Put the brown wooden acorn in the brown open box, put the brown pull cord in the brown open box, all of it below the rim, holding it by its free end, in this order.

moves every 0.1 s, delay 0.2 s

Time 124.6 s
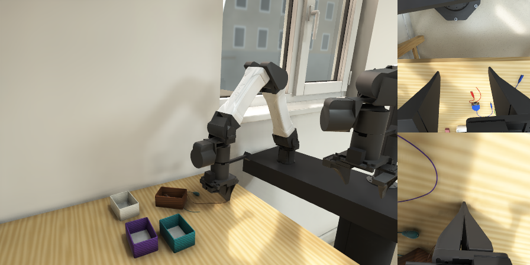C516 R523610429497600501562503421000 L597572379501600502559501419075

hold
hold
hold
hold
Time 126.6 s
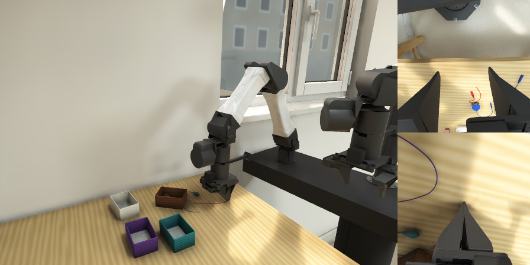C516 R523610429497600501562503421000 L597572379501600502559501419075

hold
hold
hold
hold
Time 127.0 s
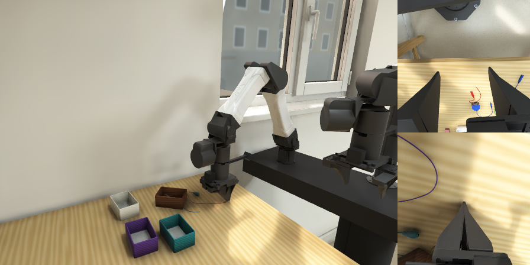C516 R523610429497600501562503421000 L597572379501600502559501419075

hold
hold
hold
hold
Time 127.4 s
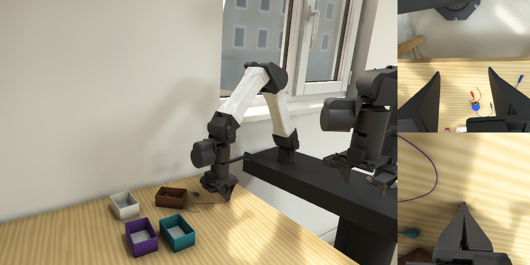C516 R523610429497600501562503421000 L597572379501600502559501419075

hold
hold
hold
hold
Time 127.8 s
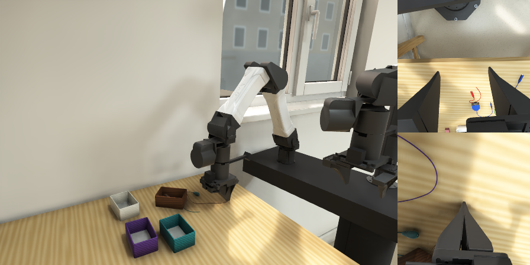C516 R523610429497600501562503421000 L597572379501600502559501419075

hold
hold
hold
hold
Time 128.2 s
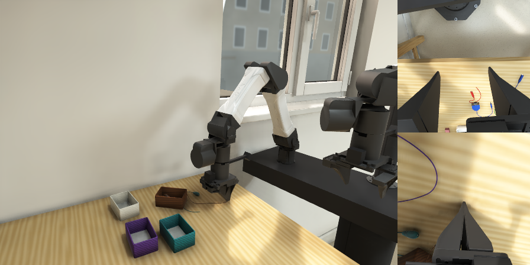C516 R523610429497600501562503421000 L597572379501600502559501419075

hold
hold
hold
hold
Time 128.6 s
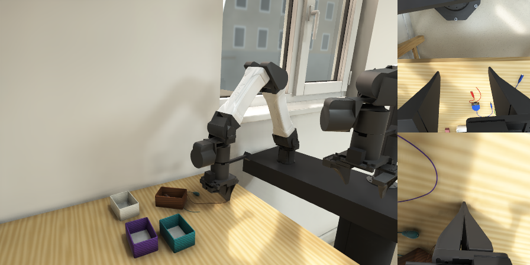C516 R523610429497600501562503421000 L597572379501600502559501419075

hold
R502489499499501501500
R500465498498503504500
R498441500496505508500
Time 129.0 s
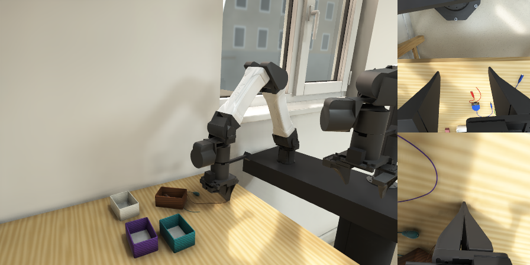C516 R523610429497600501562503421000 L597572379501600502559501419075

R494420502494507512500
R484409501492506515500
R476412501493505516500
R466423505495504514500
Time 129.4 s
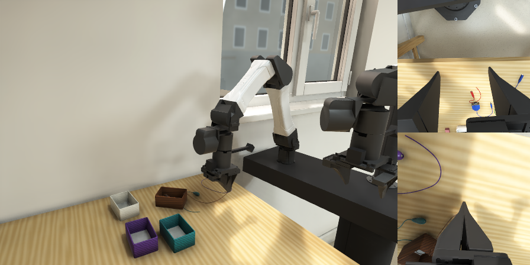C516 R523598429491600497560503420000 L597572379501600502559501419075

R459434509497503512500
R454442509497503511500
R449445506496502511500
R446451503495501510500
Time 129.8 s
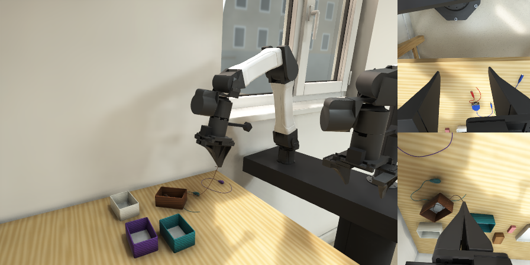C516 R512576427476596488556504417000 L597572379501600502559501419075

R443458501496501509500
R444466502496501507500
R447469502496501506500
R455473502496500505500
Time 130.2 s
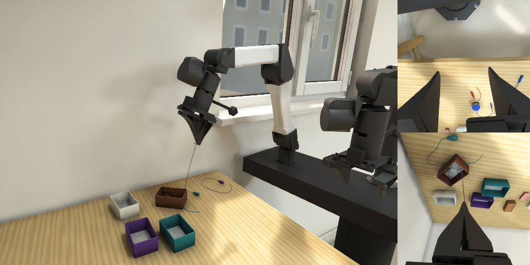C516 R495559427461590482552505415000 L597572379501600502559501419075

R465479501497500504500
R480489501
R493500501500498497500
hold
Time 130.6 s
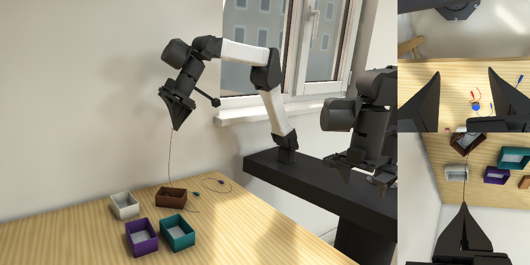C516 R479548427450584478548506413000 L597572379501600502559501419075

hold
hold
hold
hold
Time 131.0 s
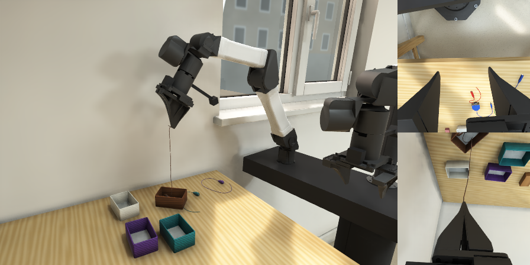C516 R478547427451584478548506413000 L597572379501600502559501419075

hold
hold
hold
hold
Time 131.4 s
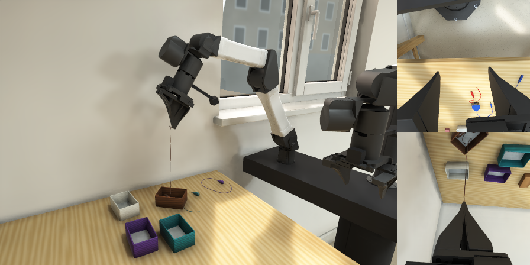C516 R479547427451585478548506413000 L597572379501600502559501419075

hold
hold
hold
hold
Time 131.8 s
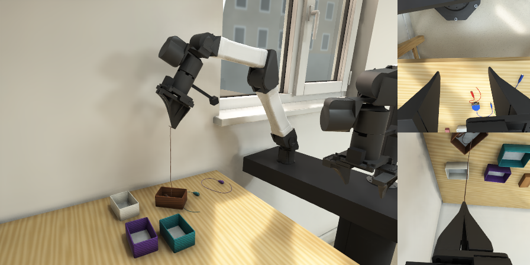C516 R479547427451585478548506413000 L597572379501600502559501419075

hold
hold
hold
hold
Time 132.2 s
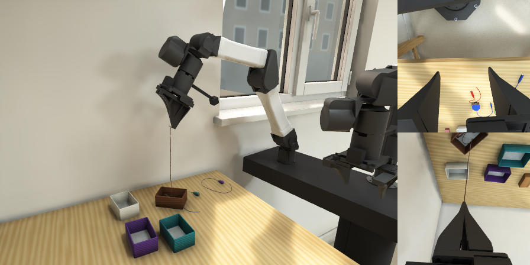C516 R479547427451585478548506413000 L597572379501600502559501419075

hold
hold
hold
hold
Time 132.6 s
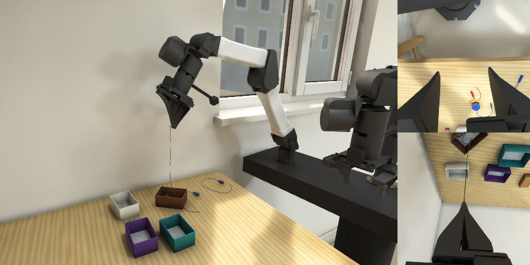C516 R479547427451585478548506413000 L597572379501600502559501419075

hold
hold
hold
hold
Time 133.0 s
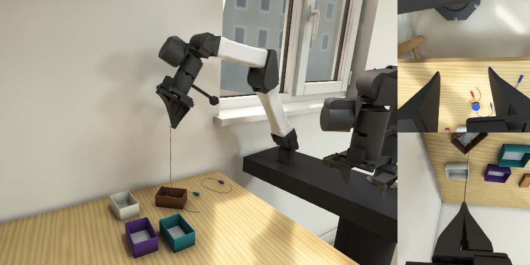C516 R478547427451585478548506413000 L597572379501600502559501419075

hold
hold
hold
hold
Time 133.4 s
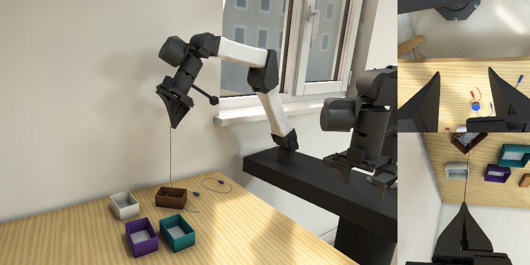C516 R478547427451585478548506413000 L597572379501600502559501419075

hold
hold
hold
hold
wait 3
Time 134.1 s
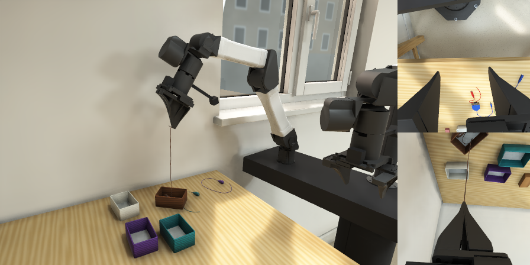C516 R478547427451584478548506413000 L597572379501600502559501419075

hold
hold
hold
hold
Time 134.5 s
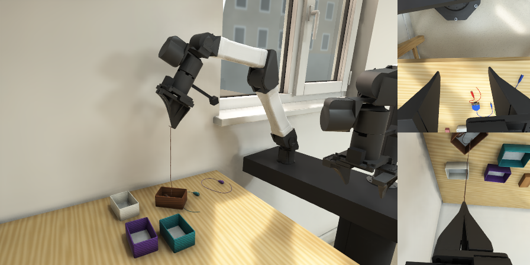C516 R478547427451584478548506413000 L597572379501600502559501419075

hold
hold
hold
hold
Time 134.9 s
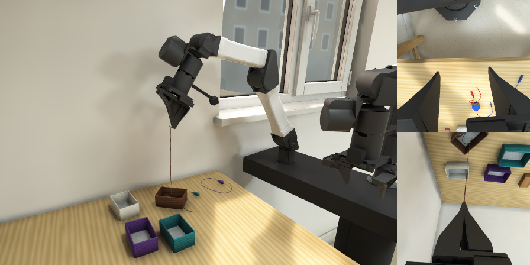C516 R478547427451584478548506413000 L597572379501600502559501419075

hold
hold
hold
hold
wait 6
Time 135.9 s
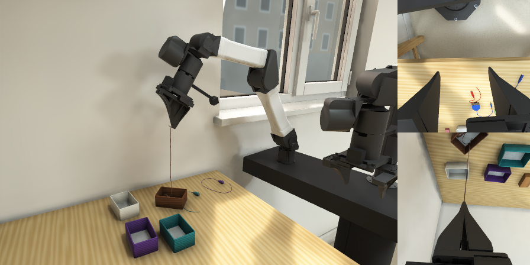C516 R478547427451584478548506413000 L597572379501600502559501419075

hold
hold
hold
hold
hold
